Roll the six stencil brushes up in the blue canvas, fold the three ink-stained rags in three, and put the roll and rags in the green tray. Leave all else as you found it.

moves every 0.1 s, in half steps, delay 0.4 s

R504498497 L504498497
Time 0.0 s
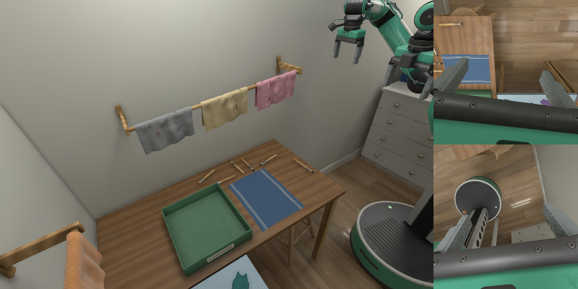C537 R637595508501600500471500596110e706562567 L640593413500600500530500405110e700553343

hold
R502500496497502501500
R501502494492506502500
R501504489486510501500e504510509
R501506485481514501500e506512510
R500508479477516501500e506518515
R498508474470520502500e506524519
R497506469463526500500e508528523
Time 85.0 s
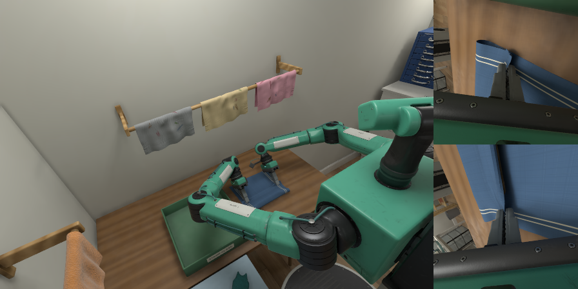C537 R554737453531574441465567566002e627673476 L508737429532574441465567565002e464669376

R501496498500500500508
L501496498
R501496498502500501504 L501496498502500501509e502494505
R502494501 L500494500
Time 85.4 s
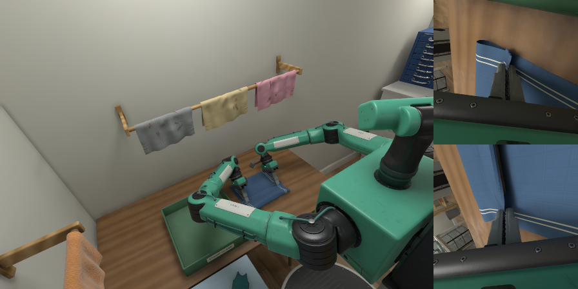C537 R554737453531574441465567566002e627673476 L508737429532574441465567565011e464669376

R500490504 L500492500500500500508
R498486508502500501500 L499488506502500501500
R494482511502500501504 L497484510
R493480512502500501500 L494480511
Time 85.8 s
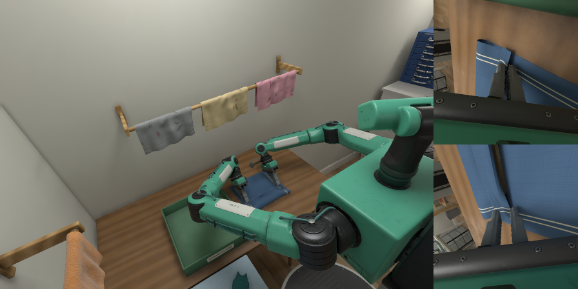C537 R554737453531574441465567566014e627673476 L508737429532574441465567566007e464669376

R495478513504500502504 L493480512502500501504
R496478511505500503500 L493480512504500502500
R496480507509500505510 L495478509505500503500
R497480496516500509500 L494472499511500506500
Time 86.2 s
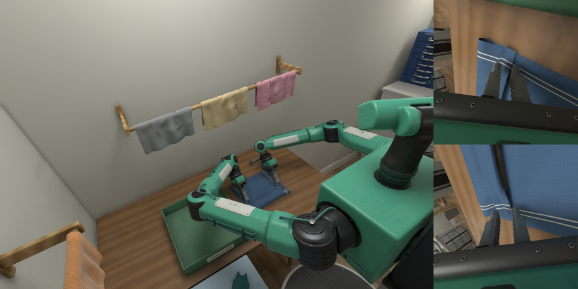C537 R553734455531575442465566567018e626671476 L507734430531575442465566566015e464667377

R500482488521500511512 L492466486516500509500
R502482483526500514500e523470512 L492460473523500512500
R503482481530500516512e525466513 L491458466526500514500e466462445
R503482479530500516500e522470510 L491458459526500514500e466460441
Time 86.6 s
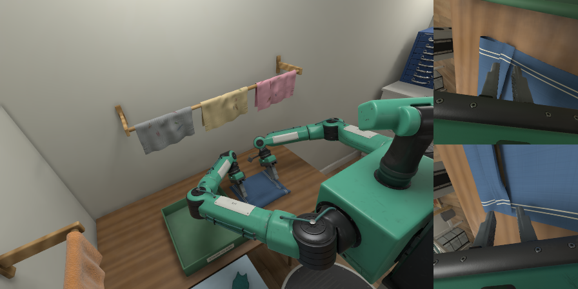C537 R552730458529578445463562569032e627668477 L506731433530577444464564568019e463665377

R500484479528500515510 L491460454526500514500
R494488478523500512500 L491468445523500512500
R488494473519500511508 L492474436519500511500
R481498472516500509500 L492482427518500510500
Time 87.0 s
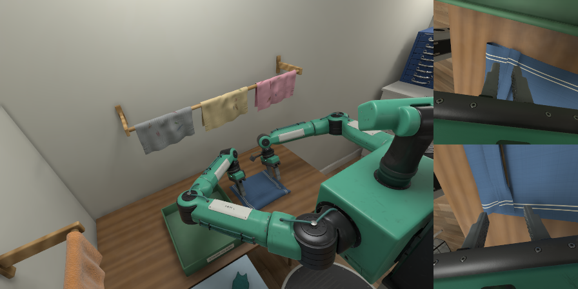C537 R551726454519592465457540581056e634660481 L503721427522589459458546578019e454655363

R480500471512500507508 L493486421516500509500
R478502470511500506500 L493488421516500509500
R478500470512500507508 L493488421514500508500
R478500470512500507500 L496488420514500508500
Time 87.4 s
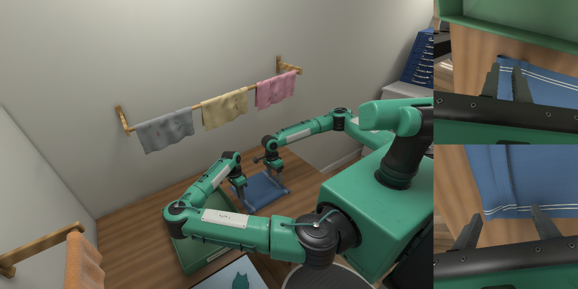C537 R549724449510598481454521586074e633657481 L501715414513596476455527585019e448651344

R478500470512500507507 L496488420514500508500
R479500472511500506500e471494491 L496488425514500508500
R480500473511500506503e471492491 L495488434512500507500
R487500482509500505500e479496493 L496492450509500505500
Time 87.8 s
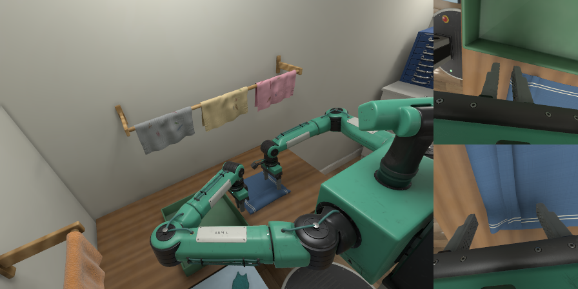C537 R544724443505599491453511588090e627656479 L499713396507599488453514587019e446650322

R493500487e487500495 L499494468505500503500
Re490496497 L501494485
R501500498 L502498496e500496500
Le498492504
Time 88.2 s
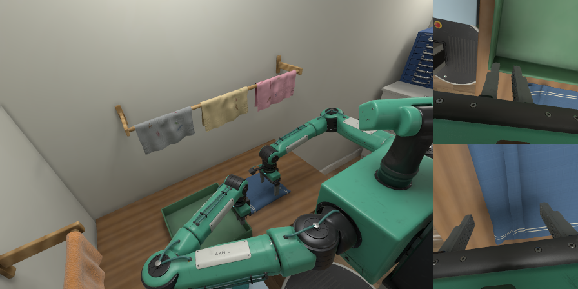C537 R539725436501600499453501588100e621655477 L498710381501600498453502588019e448649302

R501498498502500501500 L502498501502500501500
hold
hold
hold
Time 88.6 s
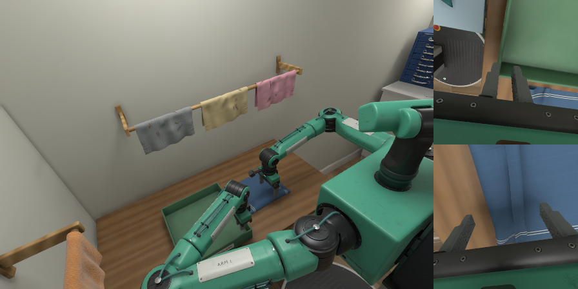C537 R538725435500600500453500588100e620654477 L497710378501600500453500588019e449649299

L503498499
R504498502
hold
R504498500
hold
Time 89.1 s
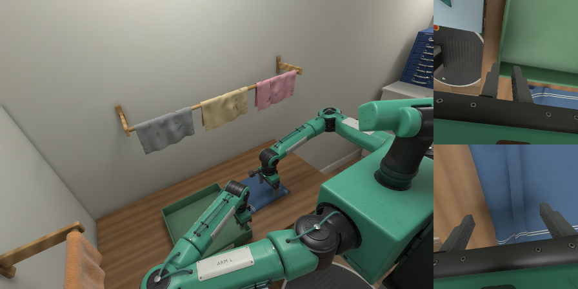C537 R538725435500600501453499588100e619654477 L497710378500600501453500588019e449648299

hold
hold
R499504497
R497512496500500500497
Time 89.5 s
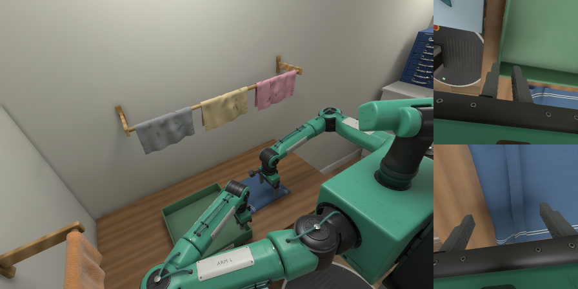C537 R538725436500600501453500588100e620654477 L497710378500600501453500588019e449648299

R495522493
R491528491
R490530492499502502500
R494530494
R498528495
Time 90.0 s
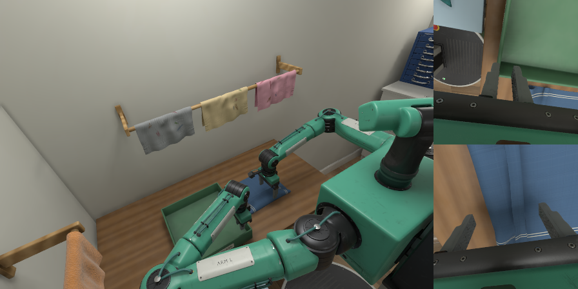C537 R537728435500600500453500588097e618655476 L497710378500600501453500588019e449648299

R501522498
R503518499
R503516499
R502512501500500500500
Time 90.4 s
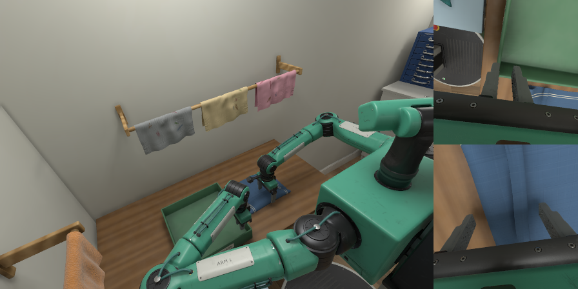C537 R535734434500600500454500589097e617659475 L497710378500600501453500588019e449648299

R502508501
R501504498
R501502498
R503500499
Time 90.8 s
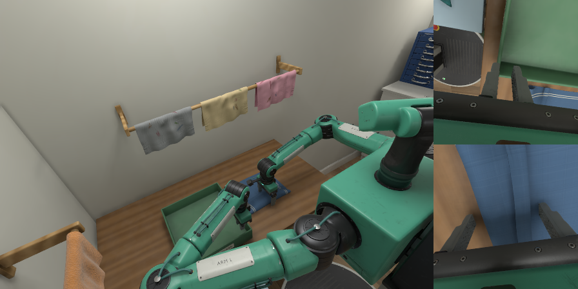C537 R535739434500600500454500589097e616662475 L497710378500600501453500588019e449648299

hold
hold
hold
R503498499500500500497
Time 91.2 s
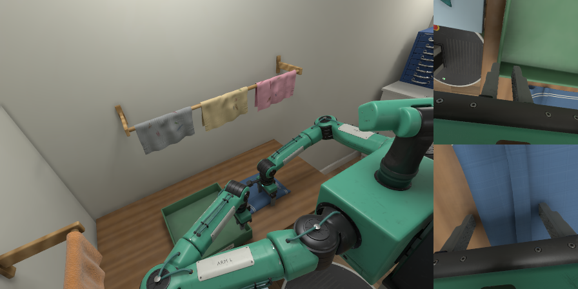C537 R535740433500600500454500589097e616663474 L497710378500600501453500588019e449648299

hold
R503498499500500500497
hold
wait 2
R501498498500500500497
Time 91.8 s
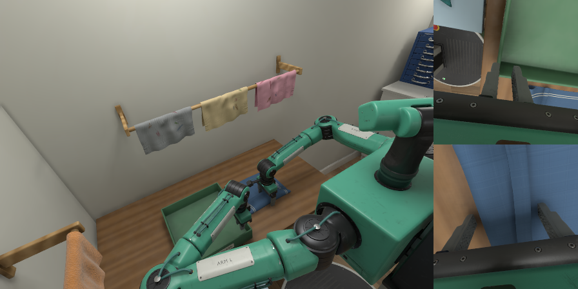C537 R535740433500600500454500589091e616663474 L497710378500600501453500588019e449648299

R501498498500500500497
R503498499500500500497
hold
R503500499500500500497
hold
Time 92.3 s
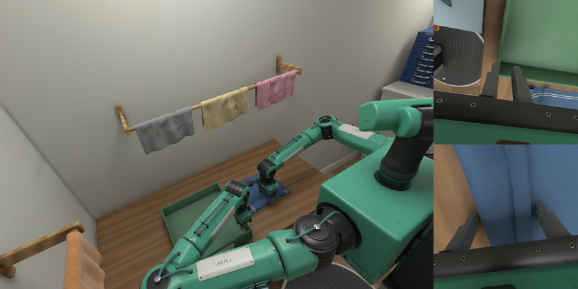C537 R535740433500600500454500589088e616663474 L497710378500600501453500588019e449648299

R503498499499500502496
hold
R502498501500500500497
hold
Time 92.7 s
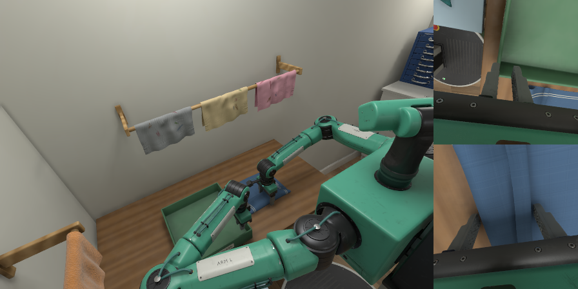C537 R535740433500600500454500589082e616663474 L497710378500600501453500588019e449648299

hold
hold
R503498499500500500497
hold
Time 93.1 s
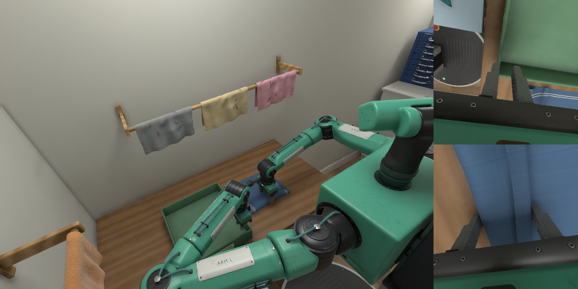C537 R535740434500600499454501589075e616663474 L497710378500600501453500588019e449648299

R503498499502500501497
hold
R501498498500500500497
hold
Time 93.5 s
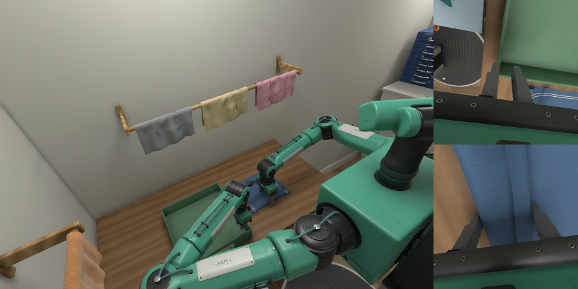C537 R535740434500600499454501589072e616663474 L497710378500600501453500588019e449648299

hold
hold
R503498499500500500497
R503498499500500500497
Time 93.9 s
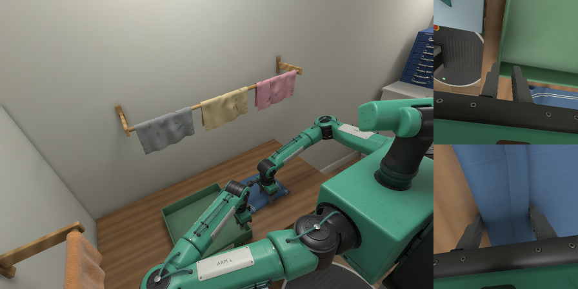C537 R535740433500600500454500589066e616663474 L497710378500600501453500588019e449648299

R503498499500500500497
hold
hold
hold
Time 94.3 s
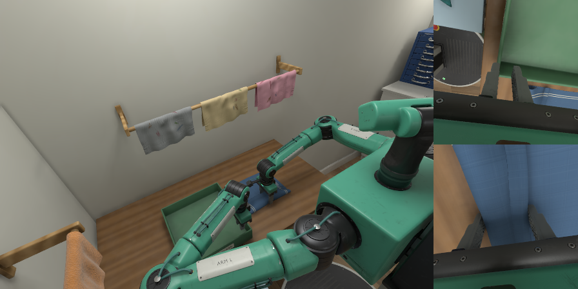C537 R535740433500600500454500589063e616663474 L497710378500600501453500588019e449648299

R503498499499500502497
R503498499499500502497
R503498499500500500497
hold
R502500501502500501497
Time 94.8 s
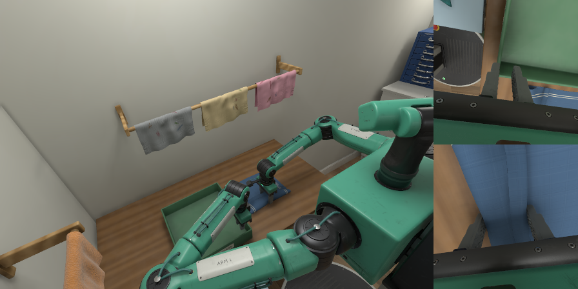C537 R535740433500600499454501589058e616663474 L497710378500600501453500588019e449648299

R502500501502500501497
hold
R503498499500500500497
hold
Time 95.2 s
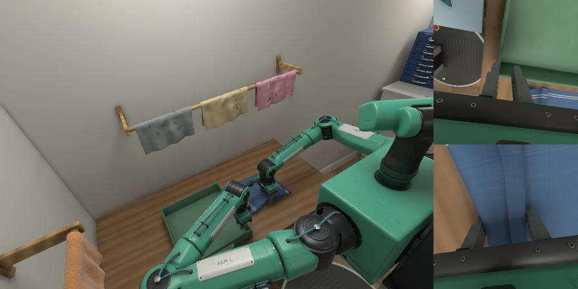C537 R535740433500600500454500589054e616663474 L497710378500600501453500588019e449648299

hold
R501498498500500500497
hold
R503498499
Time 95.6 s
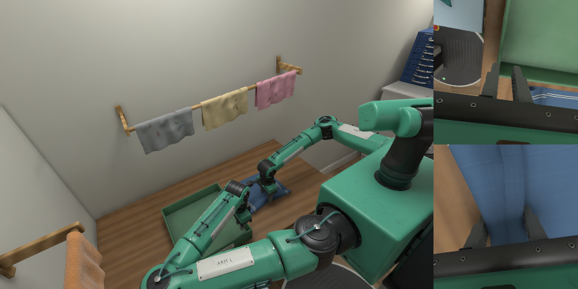C537 R535740434500600500454500589049e616663474 L497710378500600501453500588019e449648299

hold
hold
hold
hold
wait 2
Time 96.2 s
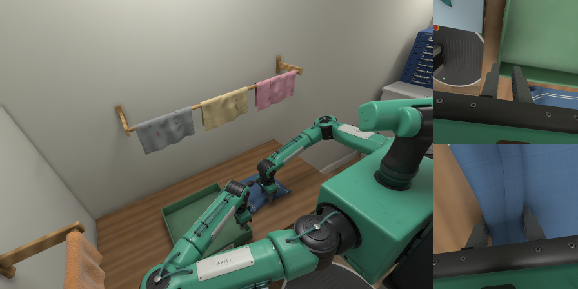C537 R535740434500600500454500589046e616663474 L497710378500600501453500588019e449648299

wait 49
R503498499496500498500
R503496499494500499497
R501494498490500497509
R501494498486498492500
R503494499484498491500
R503492499484500491497
R502492501484500491500
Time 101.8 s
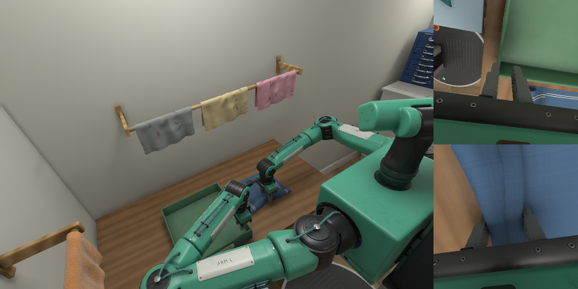C537 R535740433501600498454503589044e616664474 L497710378500600501453500588019e449648299

R502494501483500493500
R502494501483500493500
R501492503486500492500
R501492503486500492500
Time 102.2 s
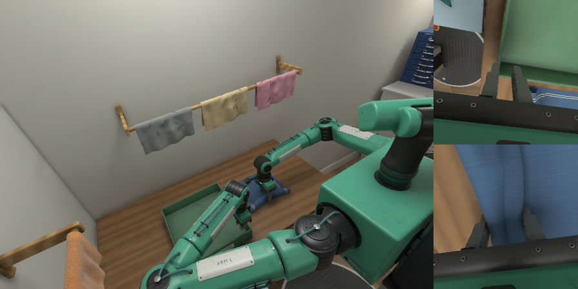C537 R535739433507599486454516587043e616665474 L497710378500600501453500588019e449648299

R499492502486500492504
R500494504489500494500
R499496506493500496504e493498496
R497496510498500499500
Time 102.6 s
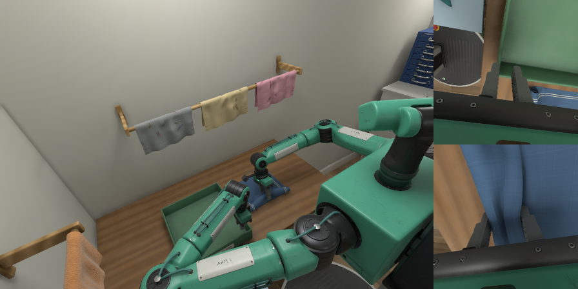C537 R535738434513596474455529584042e616668473 L497710378500600501453500588019e449648299

R495496513502500501505
R495498513
R495498513504500502504
R495498513505500503500
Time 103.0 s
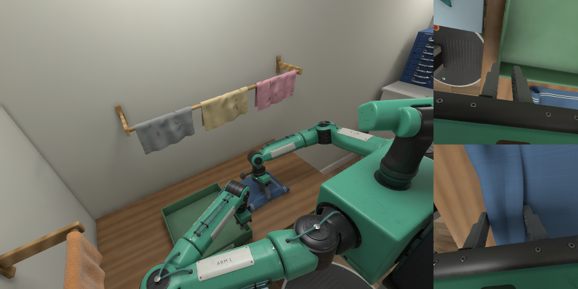C537 R534736435518592466457539581051e614668472 L497710378500600501453500588019e449648299

R495496513505500503504
R494496515505500503500
R494496515507500504504
R494496515507500504500
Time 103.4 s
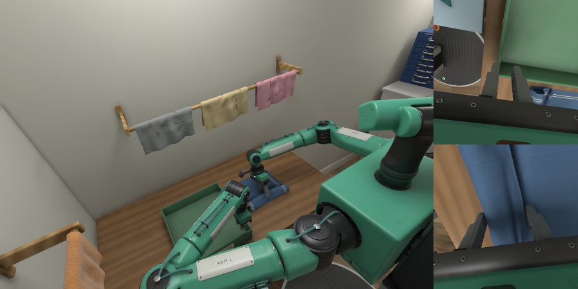C537 R533736438517593467456537582060e614668472 L497710378500600501453500588019e449648299

R494496515507500504503
R495496513507500504500
R495496513507500504500
R495496513509500505500
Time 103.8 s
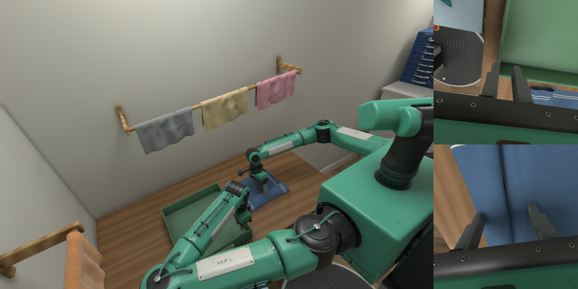C537 R531736442515595472455532584068e613666472 L497710378500600501453500588019e449648299

R495496513508500507504
R495494513508500507500
R495494513509500505500
R497496510
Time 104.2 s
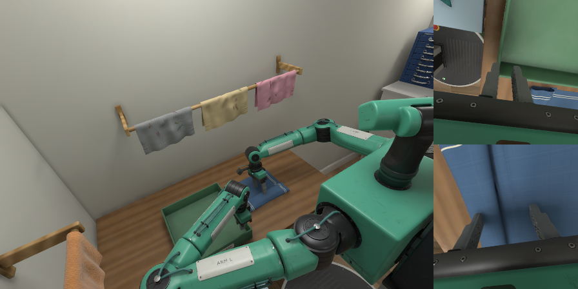C537 R529735445513596476455527585071e613665472 L497710378500600501453500588019e449648299

R500498504504500502500
hold
hold
hold
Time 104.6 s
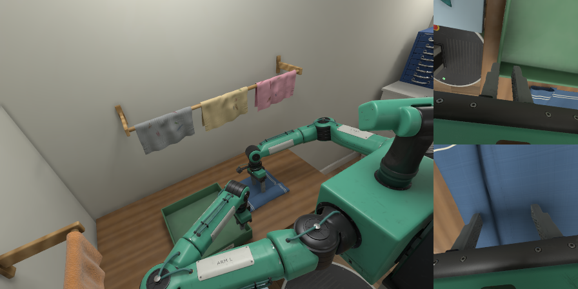C537 R527735448509598482454520586075e613664473 L497710378500600501453500588019e449648299

hold
R501498498
hold
hold
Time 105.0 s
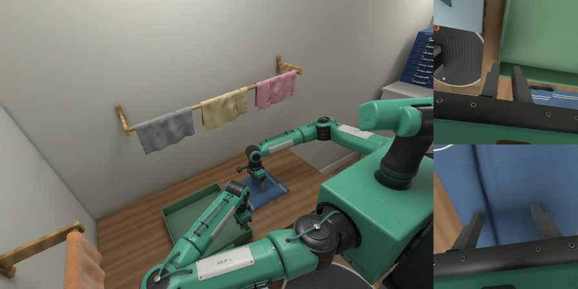C537 R527735449508598484454518587075e613664473 L497710378500600501453500588019e449648299

hold
hold
hold
hold
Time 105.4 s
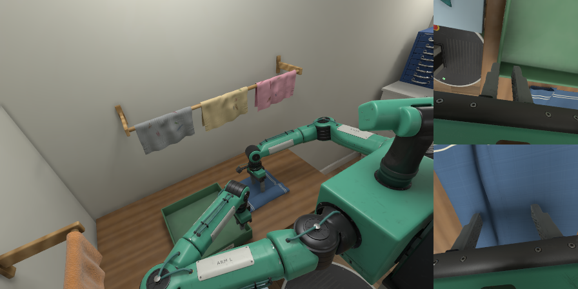C537 R527735448508598484454518587075e613664473 L497710378500600501453500588019e449648299

hold
hold
R506494494504500502496
R508492489507500504500e503488504
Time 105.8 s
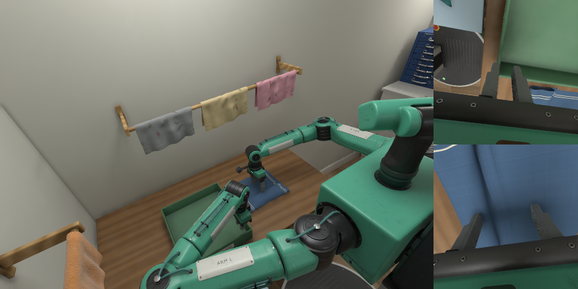C537 R527735448508598484454518587075e613664473 L497710378500600501453500588019e449648299

R512488482511500506497e508482507
R516486475514500508500e510480508
R518484471514502508497
R519486469514502508500
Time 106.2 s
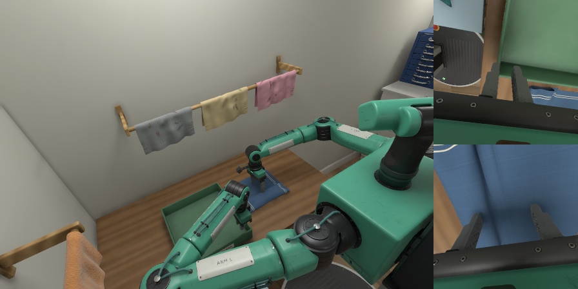C537 R527734448507599486453516587071e614662473 L497710378500600501453500588019e449648299

R520490468511500504497
R522492464506500501500
R521496461502500501497
R521498461
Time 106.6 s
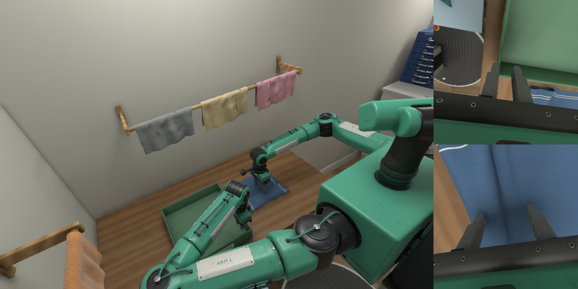C537 R530732443502600494453506588064e616659475 L497710378500600501453500588019e449648299

R522500464500500500497
R520502468
R516506475500500500497
R511506483
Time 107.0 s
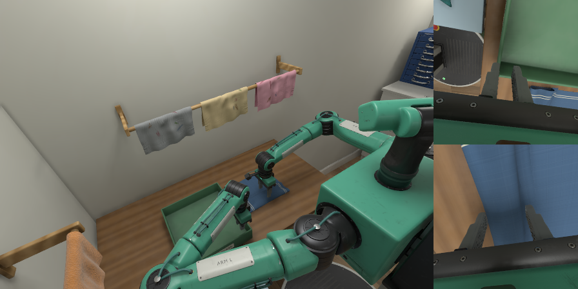C537 R535730434500600500454500589058e616657475 L497710378500600501453500588019e449648299

R506506489498500499497
R503504495
R503502499500500500497
hold
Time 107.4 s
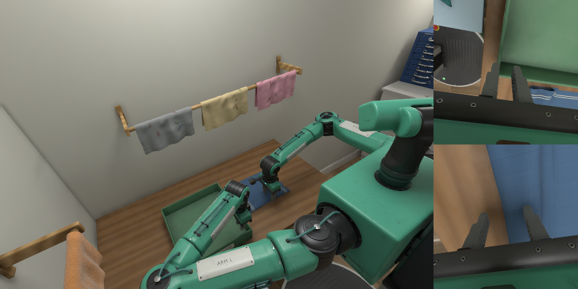C537 R538731428500600501454499589052e616658475 L497710378500600501453500588019e449648299

R503498499500500500497
hold
R503498499500500500497
hold
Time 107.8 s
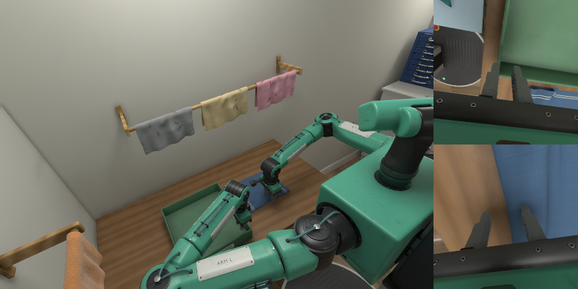C537 R538732427500600500454500589046e616659475 L497710378500600501453500588019e449648299

R503498499501500503497
R503500499
R503502499500500500497
R503502499
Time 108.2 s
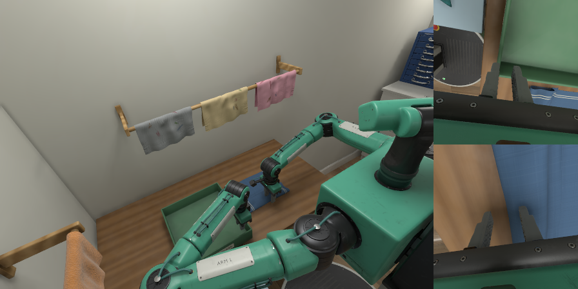C537 R538732427500600500454500589040e616659475 L497710378500600501453500588019e449648299

R501504498500500500497
R502504501
R502504501500498500497
R503504499
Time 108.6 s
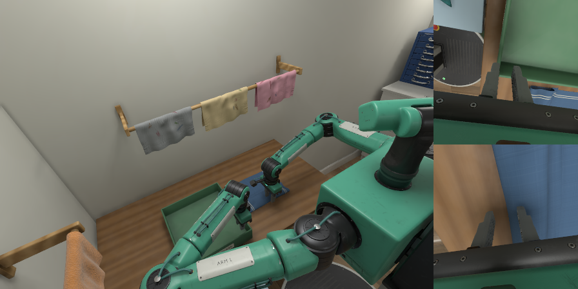C537 R538733427500600500454500589034e616659475 L497710378500600501453500588019e449648299

R504506497500500500497e496500498
R503506499e498500499
R503498499
hold
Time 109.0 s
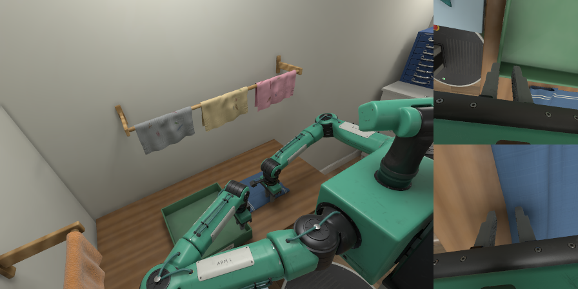C537 R538734427500600500453500588028e616660475 L497710378500600501453500588019e449648299

hold
hold
hold
hold
